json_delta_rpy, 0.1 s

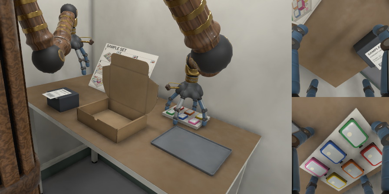R 718 -164 824, 0 0 -100, 100 -1 0, 173, tips 0 -94 181, 107 -3 179, 0 98 181, -105 -3 179. L 476 439 967, 0 0 -100, 0 -100 0, 195, tips 0 110 179, 110 0 179, 0 -110 179, -110 0 179. Base. Camera -220 -588 1319, 75 54 -38, 61 -78 9

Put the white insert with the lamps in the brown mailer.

{"right": {"position": {"x": -0.3, "y": 0.3, "z": 4.3}, "grip": 0.73, "thumb": {"thumb_x": 0.0, "thumb_y": 8.4, "thumb_z": 0.8}, "index": {"index_x": -12.4, "index_y": 0.3, "index_z": 1.0}, "middle": {"middle_x": -0.1, "middle_y": -12.0, "middle_z": 0.7}, "ring": {"ring_x": 12.2, "ring_y": 0.2, "ring_z": 0.5}}}
